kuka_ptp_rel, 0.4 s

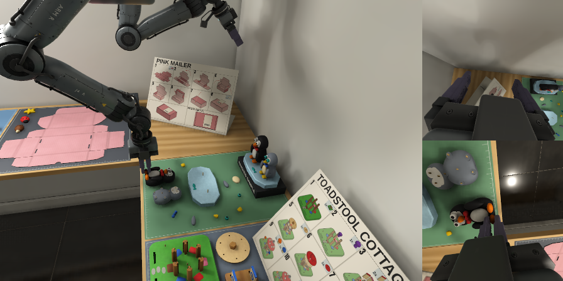R joints -53 6 -23 101 22 -48 85, 15 -153 835, 0 0 -100, -99 -13 0, 11. L joints -17 0 0 139 4 -87 -4, 410 252 1180, 56 0 -83, 0 -100 0, 94. Torso joints 682. Base. Camera 107 -920 1514, 15 79 -59, 99 -15 5

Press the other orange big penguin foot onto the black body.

R: PTP_REL {A1 -0.24, A2 0.09, A3 -0.09, A4 0.45, A5 0.23, A6 -0.16, A7 -0.16}
R: GRIP(25.6)
